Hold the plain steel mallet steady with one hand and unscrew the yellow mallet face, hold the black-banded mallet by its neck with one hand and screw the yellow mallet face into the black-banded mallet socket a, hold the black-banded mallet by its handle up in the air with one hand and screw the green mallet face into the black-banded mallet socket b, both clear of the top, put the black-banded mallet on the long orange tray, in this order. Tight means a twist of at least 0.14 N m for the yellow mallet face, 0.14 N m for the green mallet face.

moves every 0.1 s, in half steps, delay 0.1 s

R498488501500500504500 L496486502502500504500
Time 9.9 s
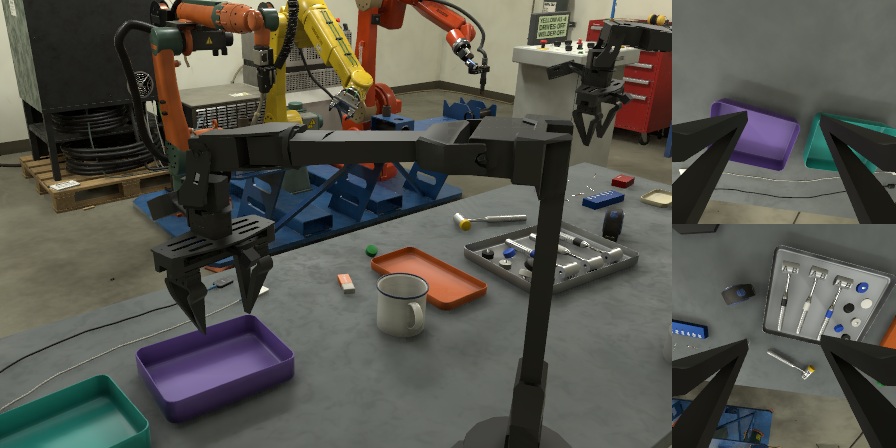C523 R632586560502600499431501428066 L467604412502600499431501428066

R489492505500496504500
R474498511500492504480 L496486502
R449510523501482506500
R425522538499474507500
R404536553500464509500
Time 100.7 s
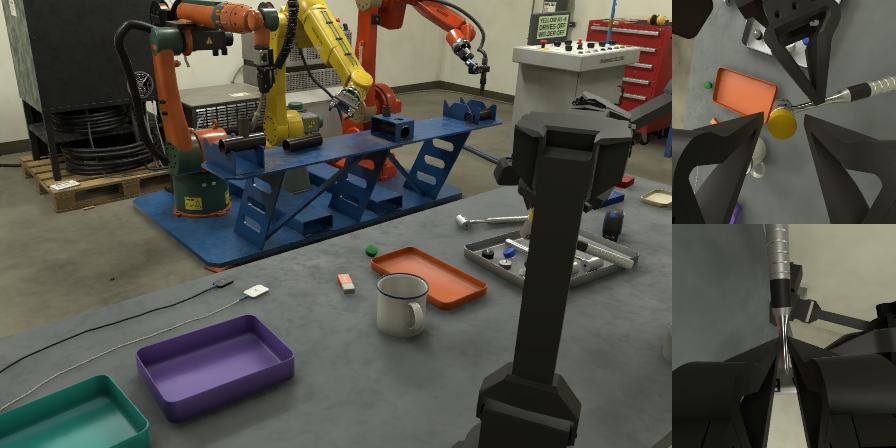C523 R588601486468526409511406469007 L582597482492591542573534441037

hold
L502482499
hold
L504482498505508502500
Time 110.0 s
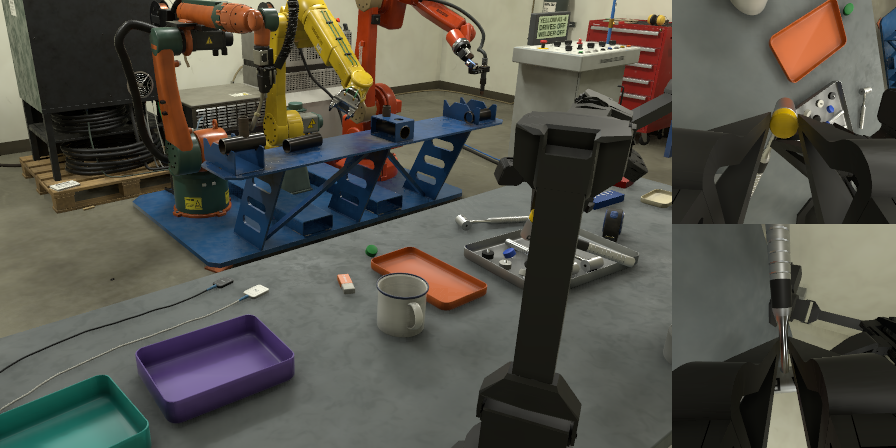C523 R588601485468526409511406469007 L582597481489592538514464592024

L502484504492642560500
L503484501492642560500
L503484501492642560500
L503484501492640560500
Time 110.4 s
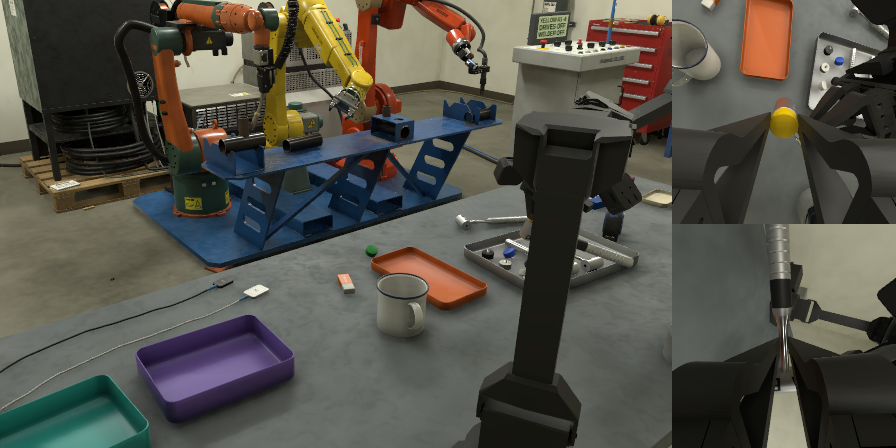C523 R588601486468527409511406469007 L581597482488591540579484559024

L503482501493634557513
L502482499497596539500
L504482498501552520500
L501480497
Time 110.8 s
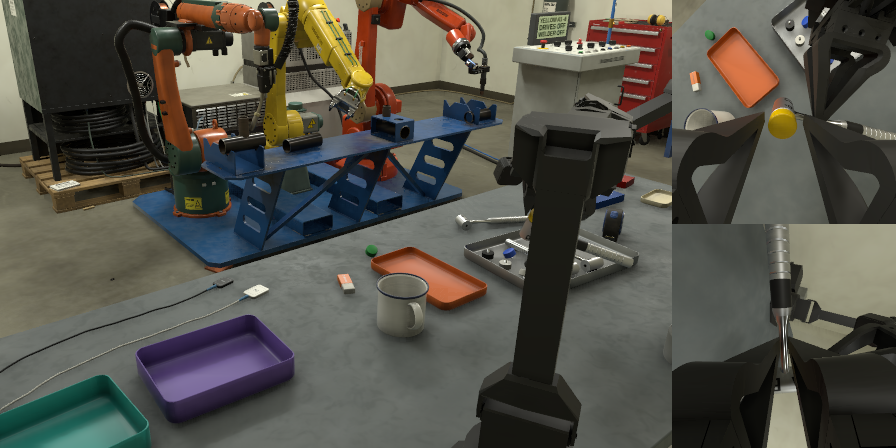C523 R588601486468527409511406469007 L582597482490590542597518484037

L499480498505498497500
L499480498509458478500
L499480498513412460500
L499480498517378445500
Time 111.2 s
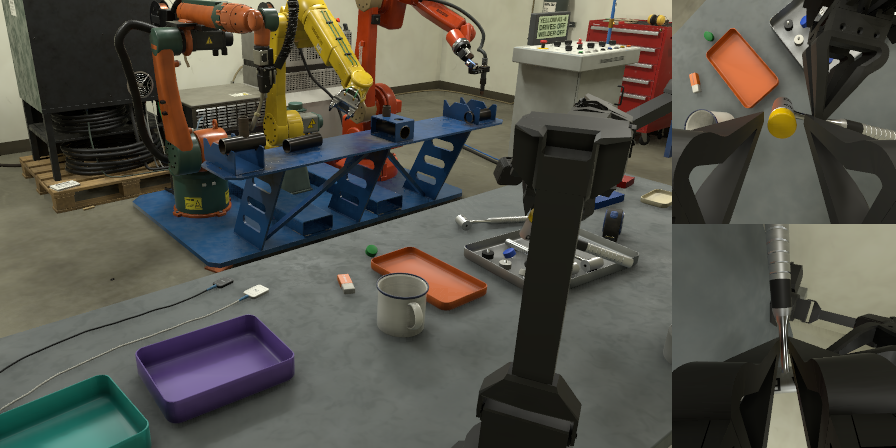C523 R588601486468527409511406469007 L582597482490590542599514493037

L500478500519364439500
L504478503520362436500
L504478504520362436500
L505480506520362436500
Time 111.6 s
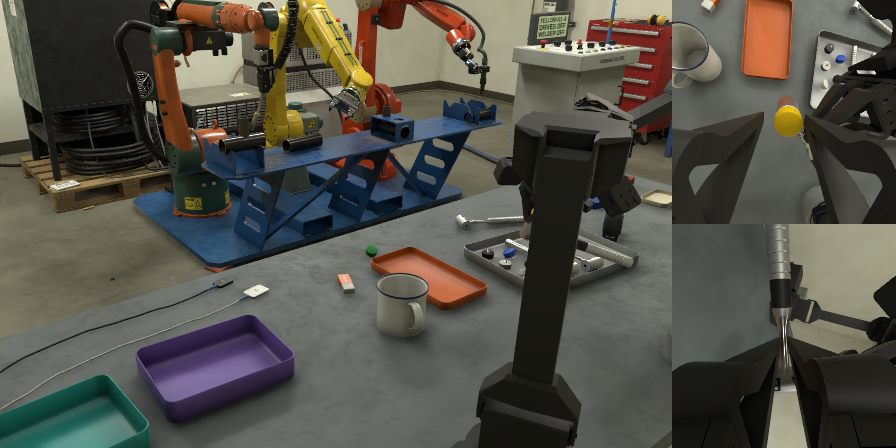C523 R588601486468527409511406469007 L581597481488591540574481565037

L505482506518362437500
L505482506518360437500
L505482506517360436500
L504482507517360436500
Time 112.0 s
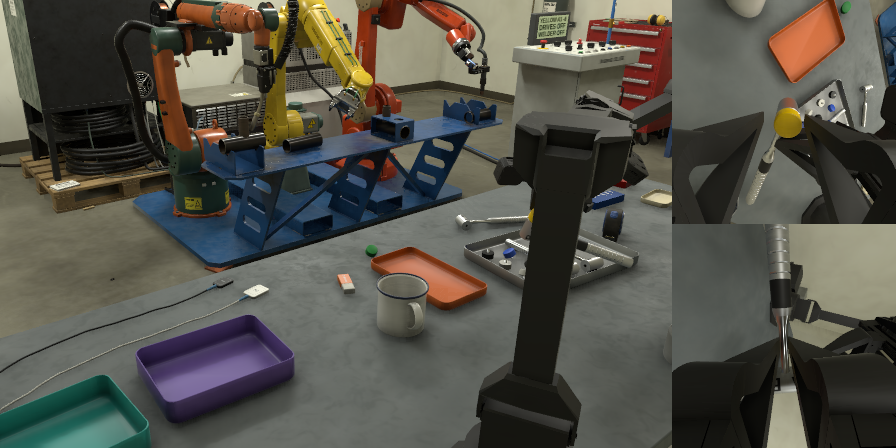C523 R588601486468527409511406469007 L581597481488592538495461592037

L502482508517360436500
L499482507518360437500
L499482507518360437500
L500482509520360436500
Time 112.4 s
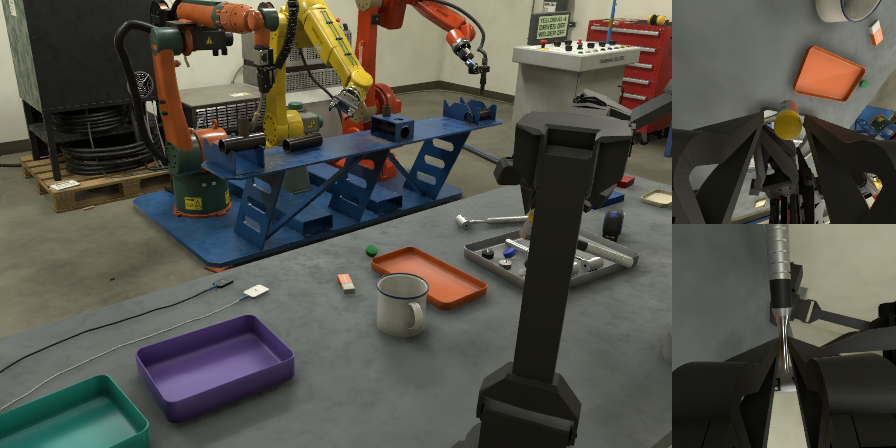C523 R588601486468527409511406469007 L582597480491593536420471552037

L500482509520358436500
L499482507519358435500
L497482504519360435500
L496482502519360435500
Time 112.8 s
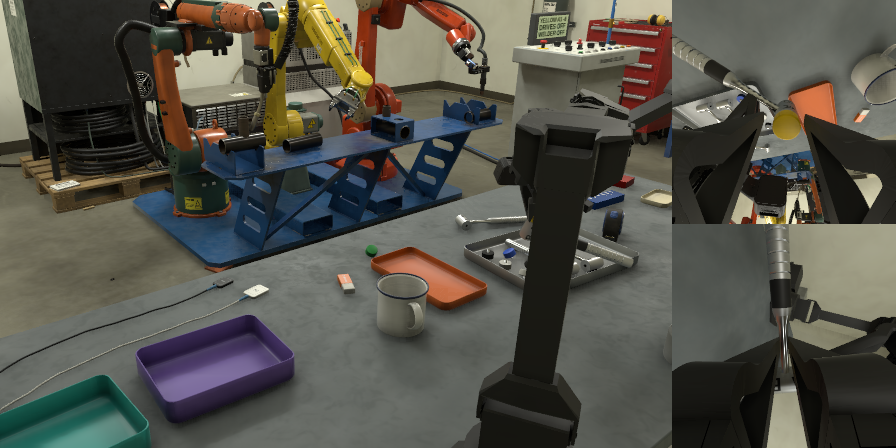C523 R588601486468527409511406469007 L582597481493593537404503474037

L496480500520360436500
L496478502520358436500
L496480502518360437500
L498480501518360437500
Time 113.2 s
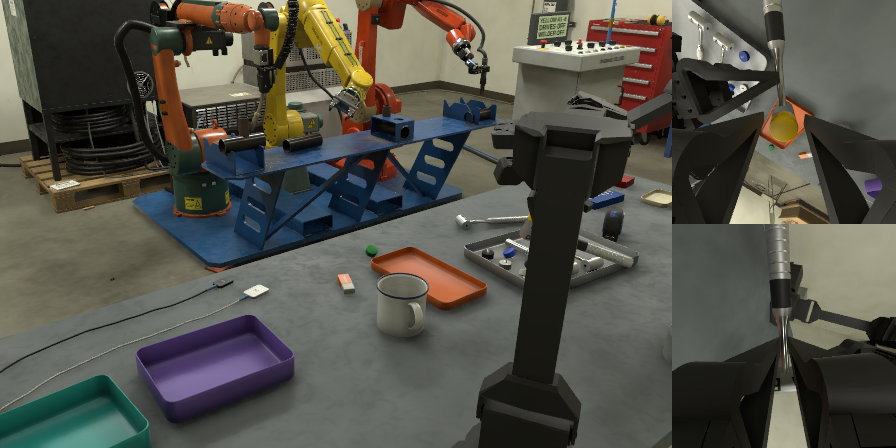C523 R588601486468527409511406469007 L582597481494592539460534415037

L498480501520360436500
L500478500520360438500
L502478499520370441500
L504478498515408459500
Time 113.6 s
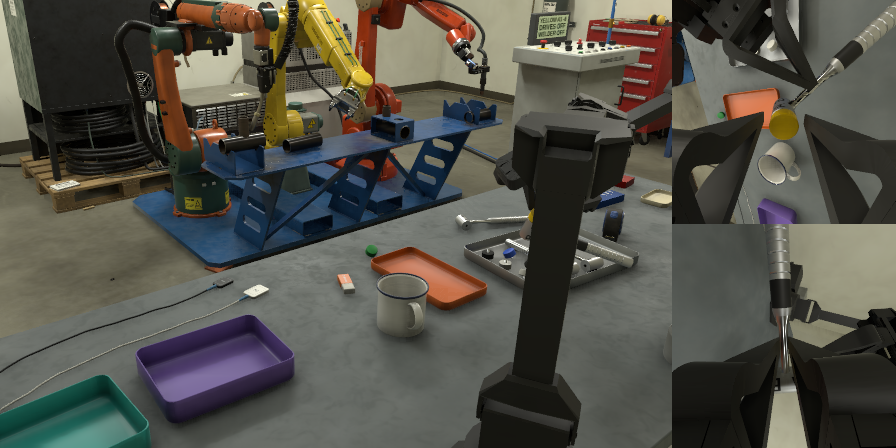C523 R588601486468527409511406469007 L582598482493591541546539421037

L501480497511450477500
L501480497
hold
L501480497505500497463
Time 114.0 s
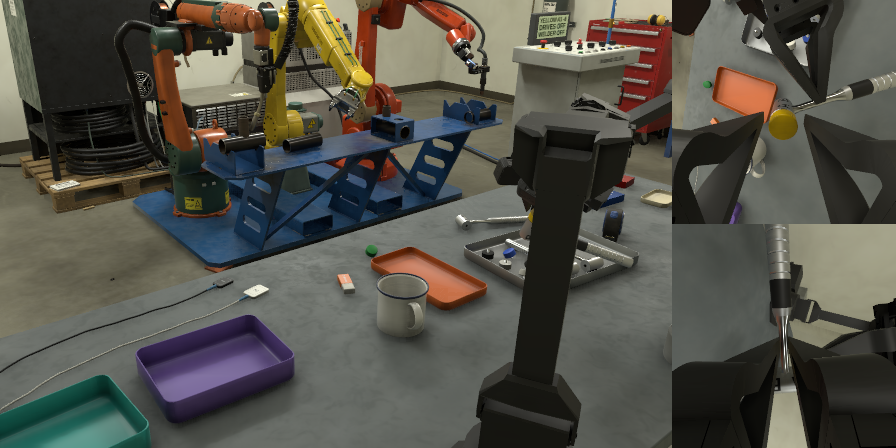C523 R588601486468527409511406469007 L582597482492591541573534441037

hold
hold
hold
L503480496505508502500
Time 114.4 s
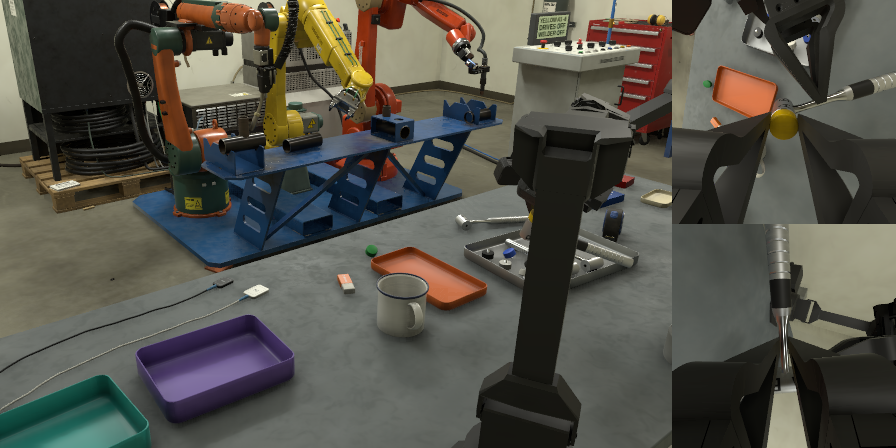C523 R588601486468527409511406469007 L582597482492591541573534441024

L503480496502546517500
L503482496497590538500
L503482496494622550500
L503482496492634555500
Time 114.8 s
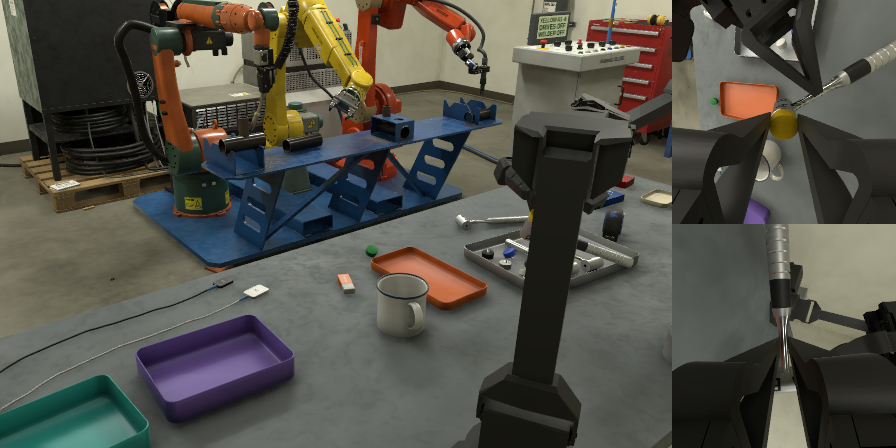C523 R588601486468527409511406469007 L582597482492591541547540421024

L504482498491638558500
L504480498491640558500
L504480498489640559500
L503480501489640559500
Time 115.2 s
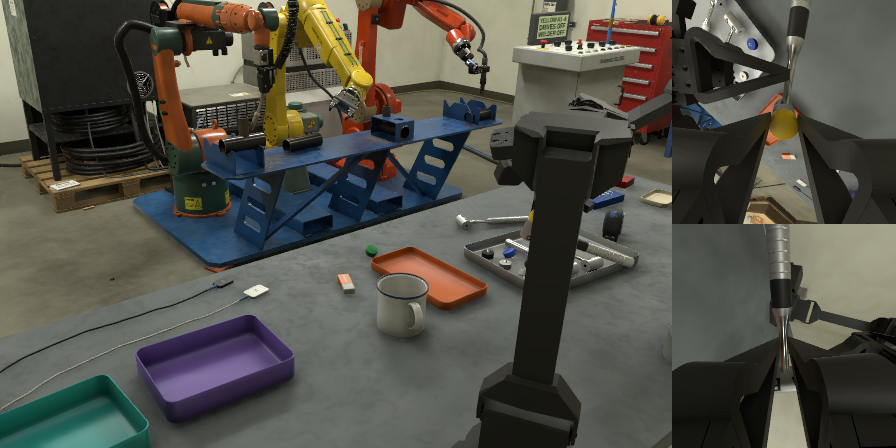C523 R588601485469527409511406469007 L582598481493591540462535414024

L502480504491638558500
L500480504491638558500
L501480506491638558500
L501480506492640560500
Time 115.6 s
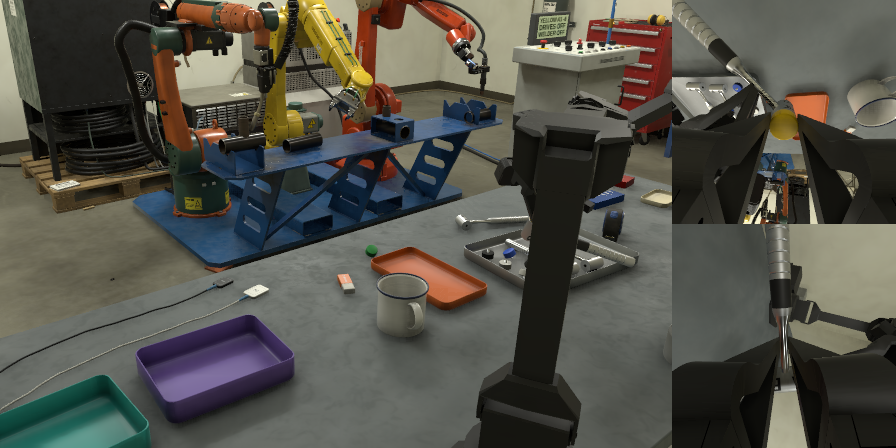C523 R588601485469526409511406469007 L582598481493592538405505471024

L501480506492640560500
L502480508492640560500
L502480508492640560500
L504480507492640560500
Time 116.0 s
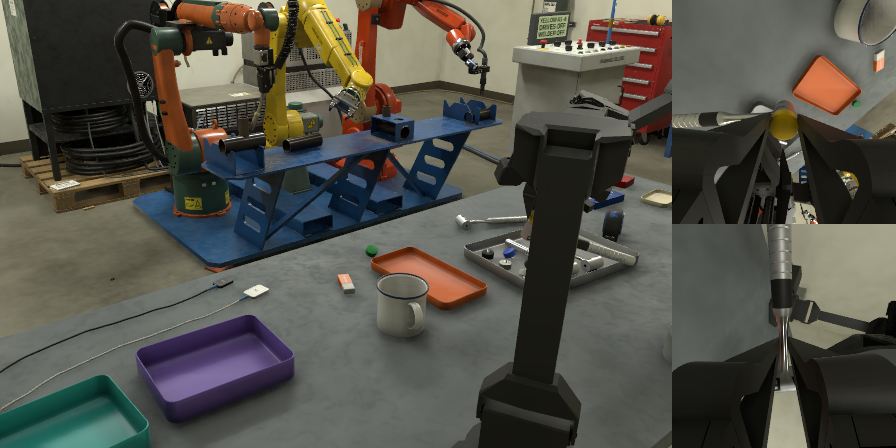C523 R588601485469526409511406469007 L581598481491593537417473549024

L504480507492640560500
L503480505490640561500
L503482505490640561500
L503482505493640562500
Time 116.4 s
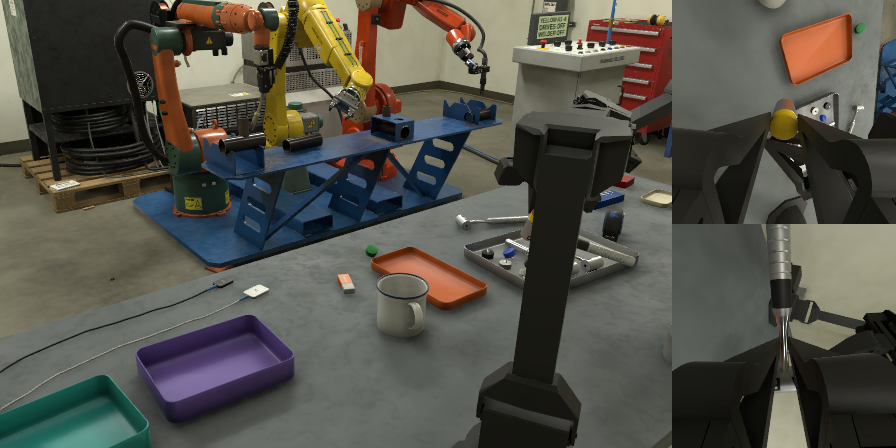C523 R588601485469526409511406469007 L581597481489592538491461592024

L503482505492640560500
L502484504493642562500
L503482501492642560500
L504482500492642560500
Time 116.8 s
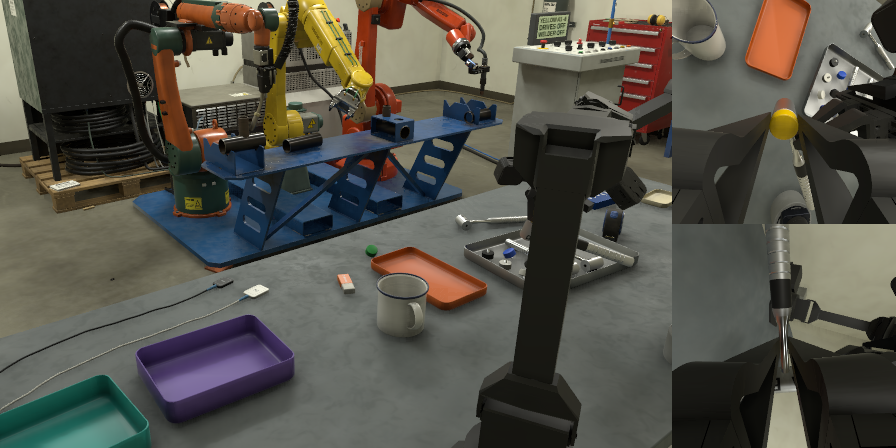C523 R588601486468526409511406469007 L581597482488591540571480567024

L504482498492642560500
L504482498492634555513
L504482498497596539500
hold
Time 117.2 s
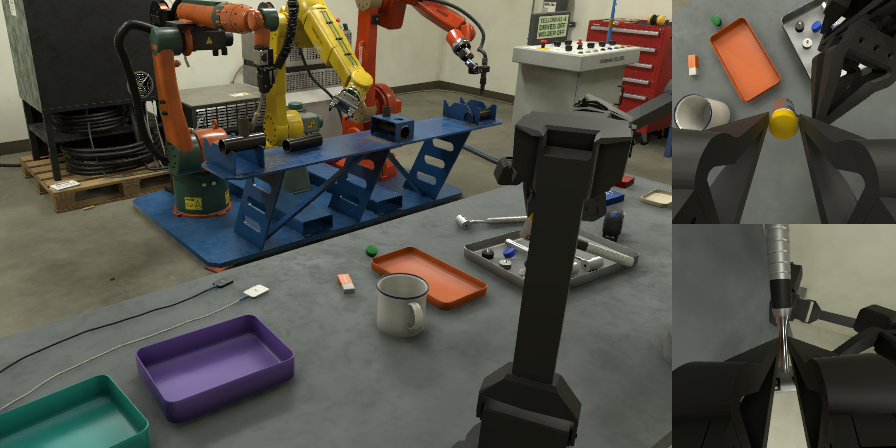C523 R588601486468526409511406469007 L582598482489590541599510503027

hold
L500480500505498497500
L499480498510458479500
L501480497513412460500
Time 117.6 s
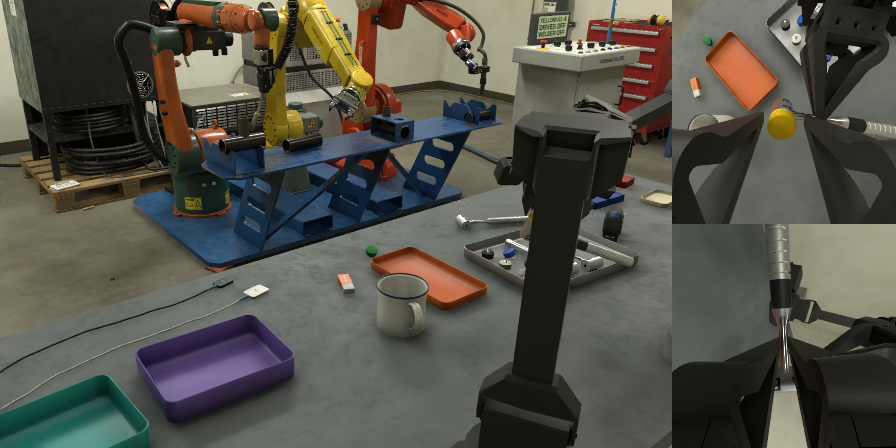C523 R588601486468526409511406469007 L582598482490590542597518483037

L502478499517378445500
L502478499519366439500
L504478503520362436500
L504478504520362436500
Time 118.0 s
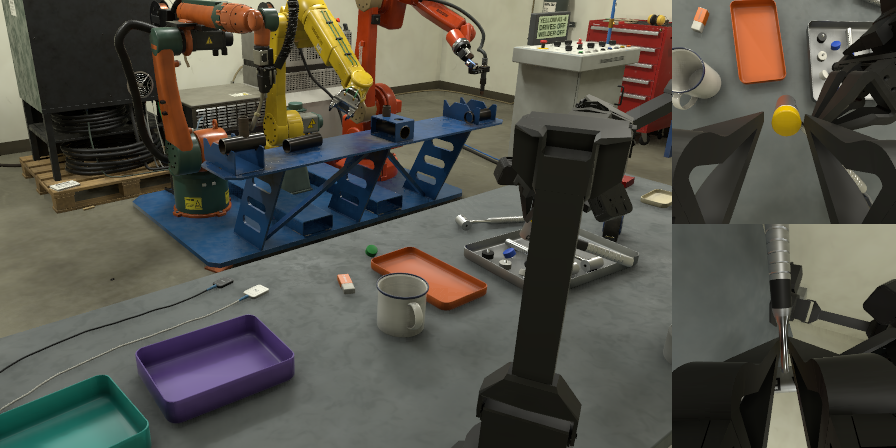C523 R588601486468526409511406469007 L581598481488591540586489549037

L505480506520360436500
L505482506517360436500
L505484506517360436500
L504482507517360436500
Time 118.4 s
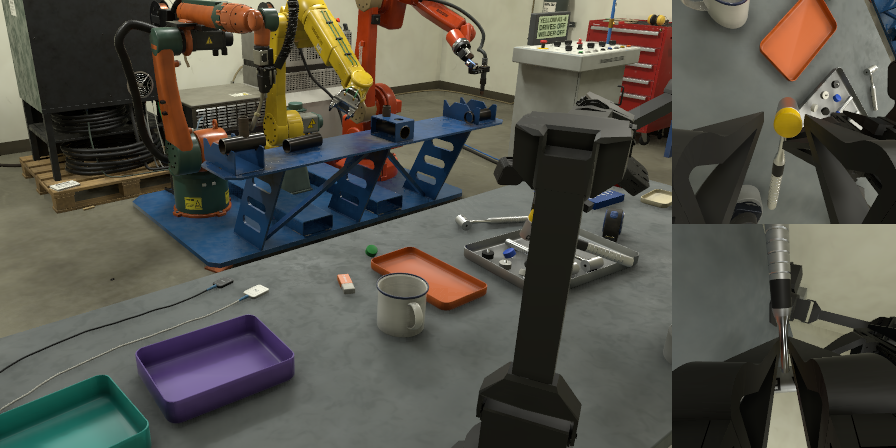C523 R588601486468526409511406469007 L581597480488591539527465590037

L502482508518358437500
L500482509518358437500
L500482509520358436500
L500482509519358435500
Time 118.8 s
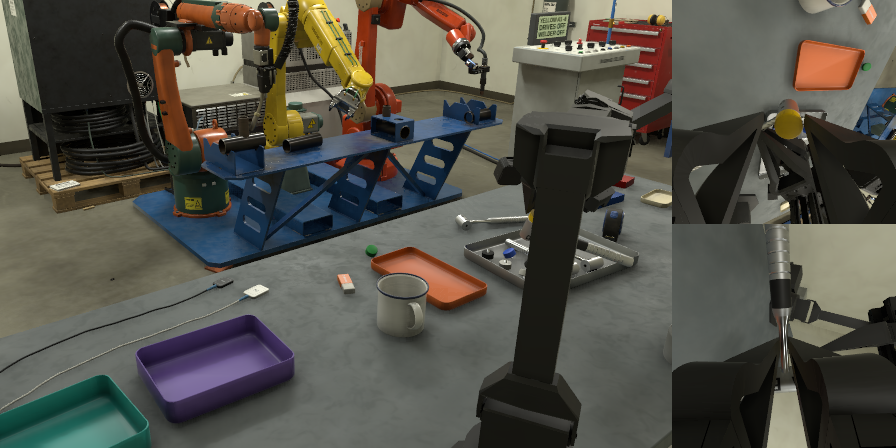C523 R588601486468526409511406469007 L582598480490593536434466567037

L500482509519358435500
L499482507519360435500
L499482507520360436500
L498482505520358436500
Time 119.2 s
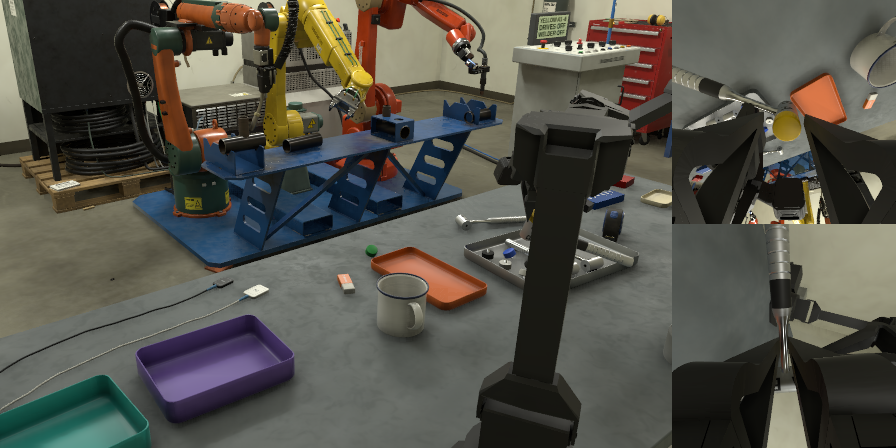C523 R588601486468526409511406469007 L582598481493593537400495492037

L496482502519358435500
L496480502519358435500
L496478500519358435500
L496478500520358436500
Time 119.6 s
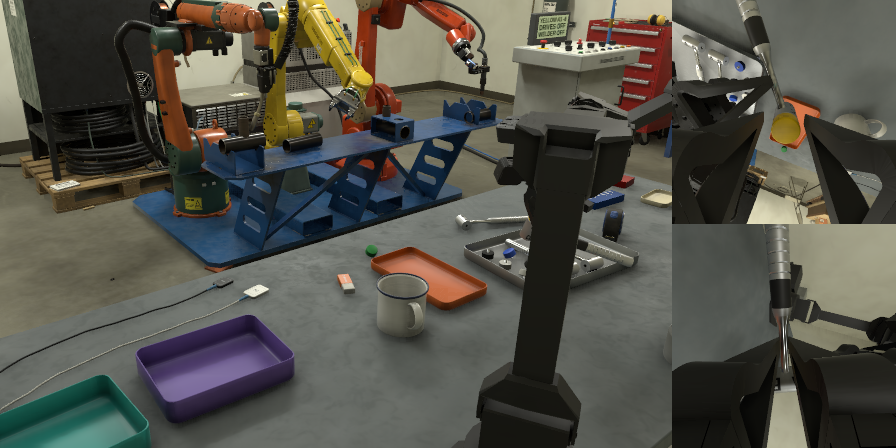C523 R588601486468526409511406469007 L583598482494592539442528423037

L496478500520360436500
L496478500520368441500
L498478501514406457500
L500478500511450477500
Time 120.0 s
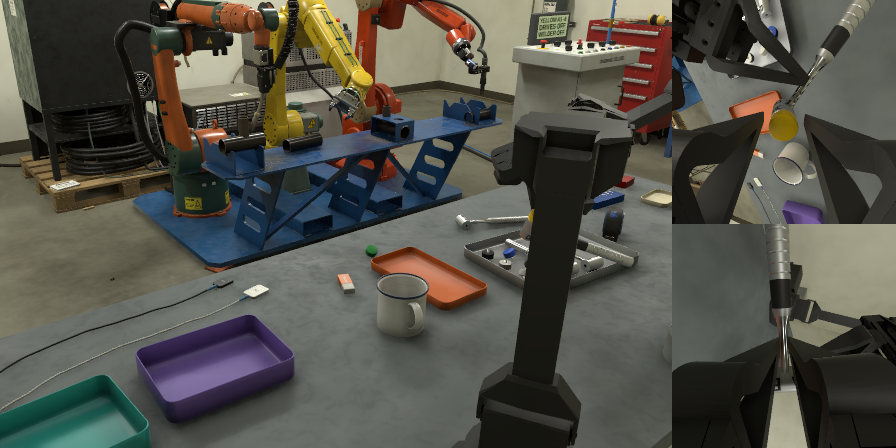C523 R588601486468526409511406469007 L582598482493591541526541412037

hold
L502478499507496496500
hold
L501472497507500496500
L501466497509500496463
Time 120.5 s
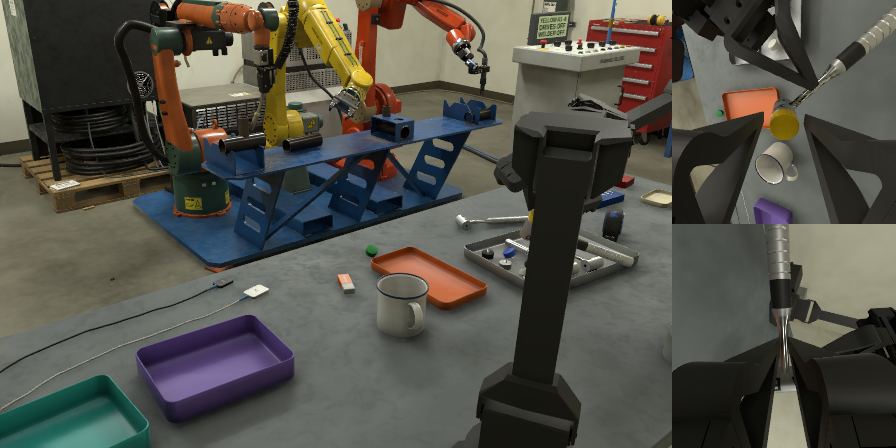C523 R588601486468526409511406469007 L582598482493591541540540417037

L500466496
L499470498
hold
L499474498505506502500
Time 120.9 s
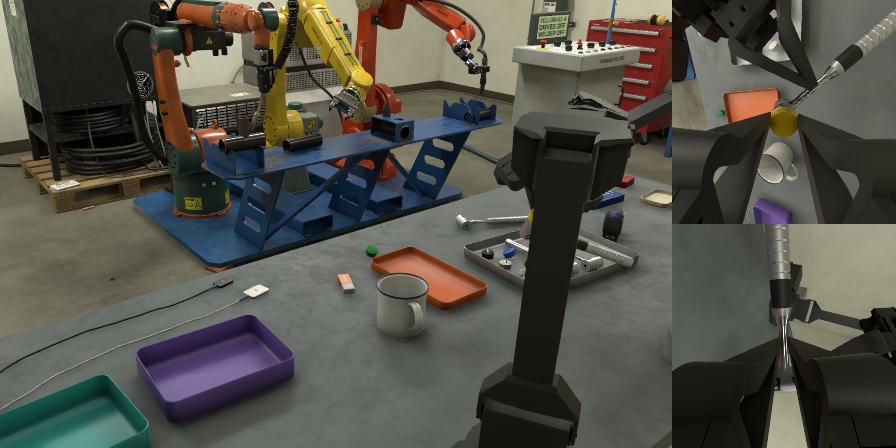C523 R588601486468526409511406469007 L582597482494591542540541418023

L499480498502544517500
L499484498497586538500
L502486499493618553500
L502486499493630557500
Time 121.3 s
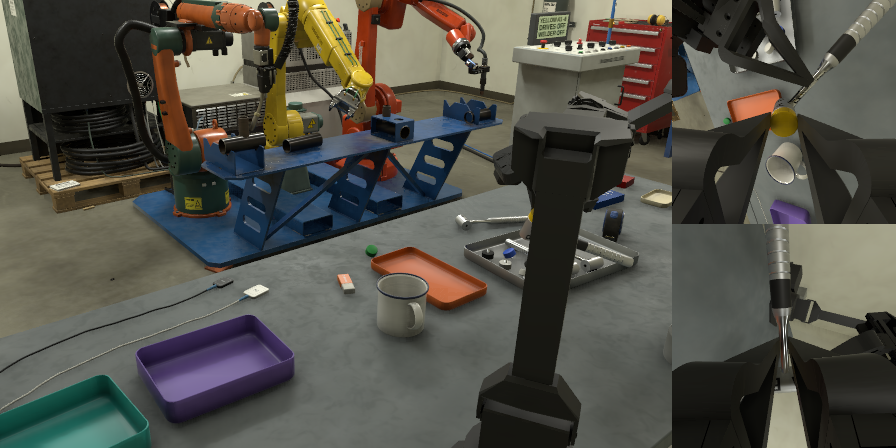C523 R588601486468526409511406469007 L582597481494591541518542411023

L500486500491634558500
L501486502489634559500
L501484502489634557500
L500484504489634559500
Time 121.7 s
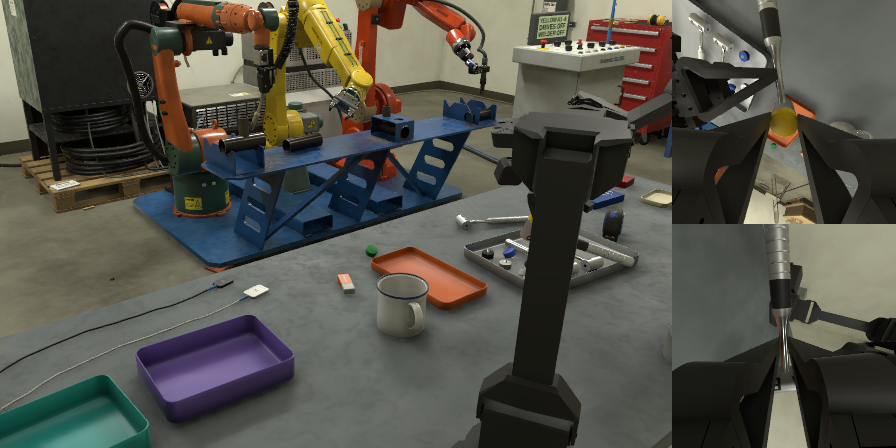C523 R588601485469527409511406469007 L582597481494592540439528426023

L500484504489634559500
L500484504491634558500
L500484504491636558500
L500484504491636558500
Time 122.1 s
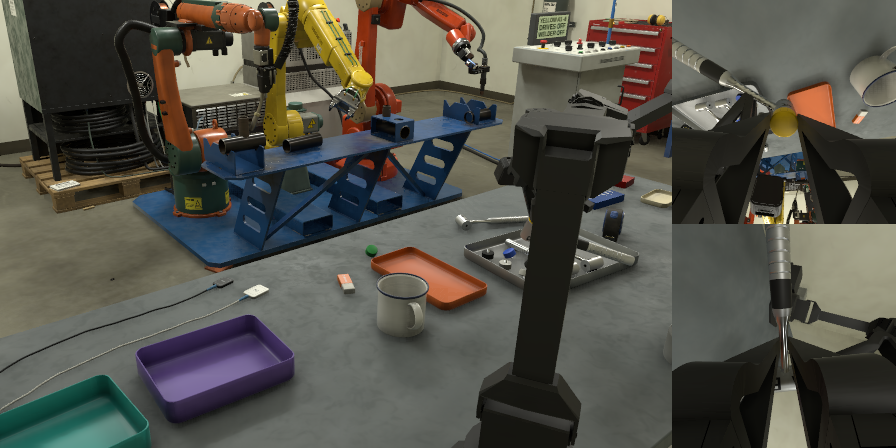C523 R588601485469526409511406469007 L582597480493593537400495492023

L501482506491636558500
L501482506491636558500
L501484506492636560500
L501484506492636560500
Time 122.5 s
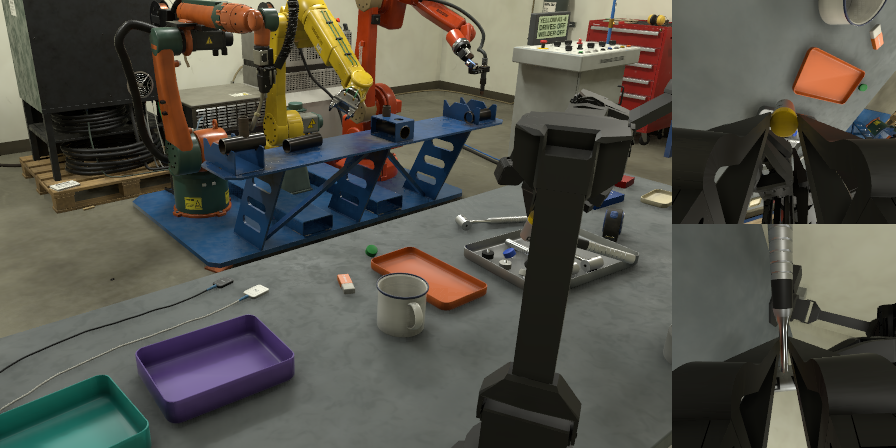C523 R588601485468526409511406469007 L581597480491593537431467565023

L500484504492636560500
L500486504492636560500
L501488502492636560500
L502488499491630558500
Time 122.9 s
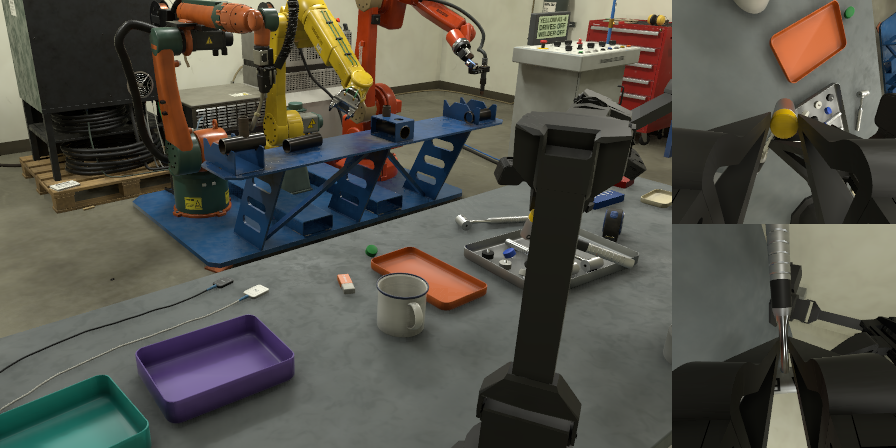C523 R588601485468526409511406469007 L581597481489591539509462592024

L503490496494594541500
L505490493497552521500
L508490494
hold
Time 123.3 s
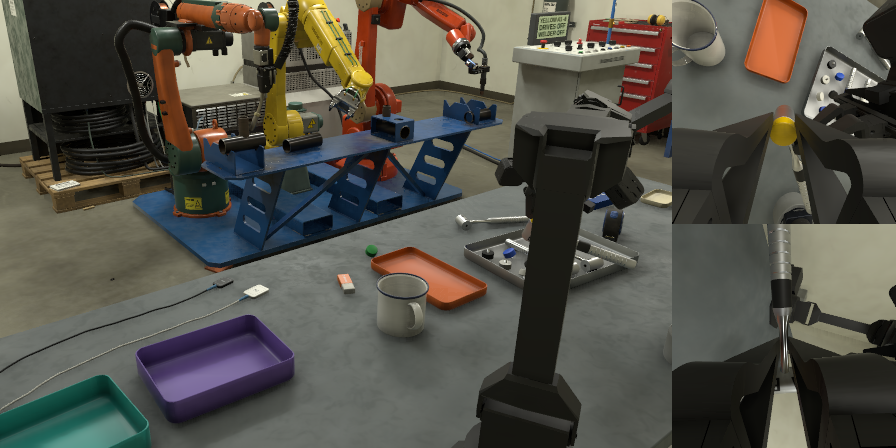C523 R589601485469527409512406468007 L580596482488590541567477571019

L511490495502504499525
hold
hold
hold
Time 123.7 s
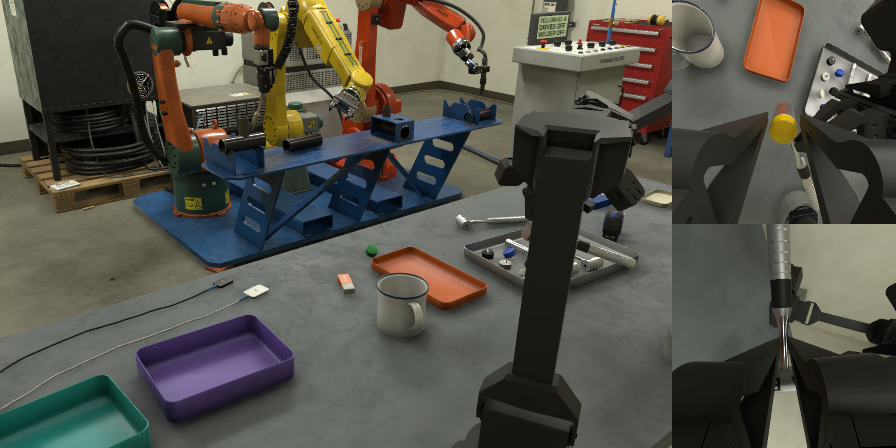C523 R589601485469527409511406469007 L581597481488591541568478569033

hold
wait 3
L505472497505500497500
L505458493
L506446490507500496500
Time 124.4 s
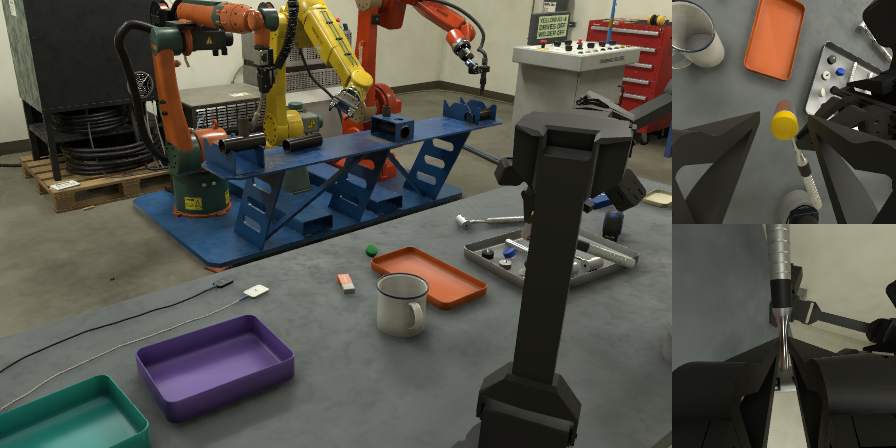C523 R588601485469527409511406469007 L581597481488591540569479570043

L507438492509498496500
L506444495
hold
hold
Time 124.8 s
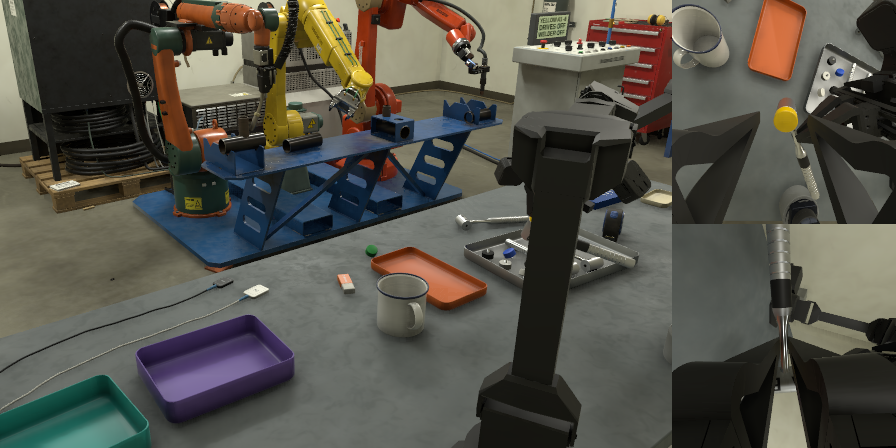C523 R588601485469527409511406469007 L581593479487591539568479570043

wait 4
L504480503
L502492504
L504508507506502495500
L504522507506502495500
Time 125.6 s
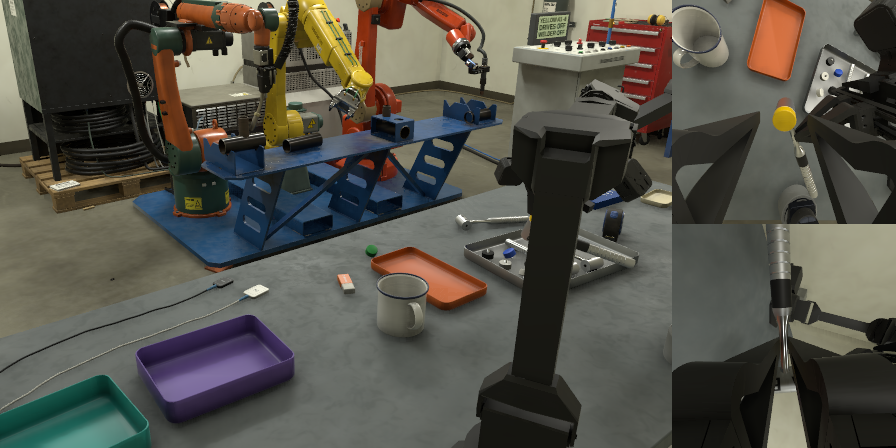C523 R588601485469527409511406469007 L582593480488591540568478570043

L502520508
L498516510506500495500
hold
hold
